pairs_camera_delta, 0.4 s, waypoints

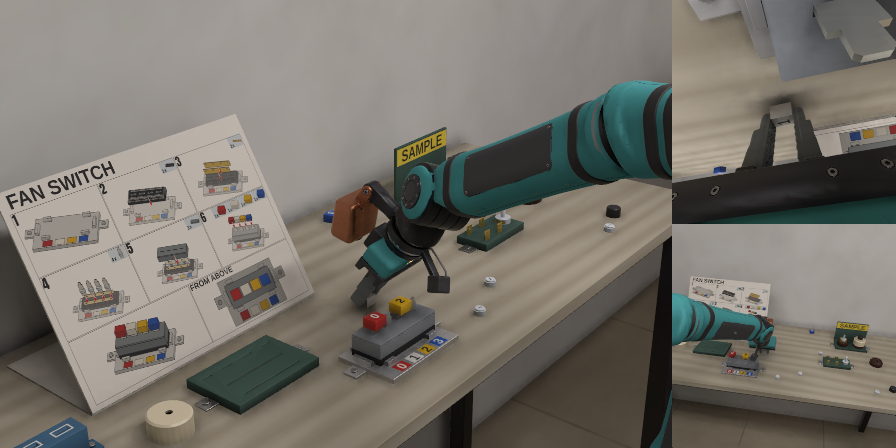R 45 103 1509, -42 63 65, -62 32 -71, 21. Camera 715, -3 -92 -39

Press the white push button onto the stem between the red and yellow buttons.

position x=+4 y=-59 z=-46 rotation rx=-0.2 ry=-12.5 rz=-5.2 grip=-21
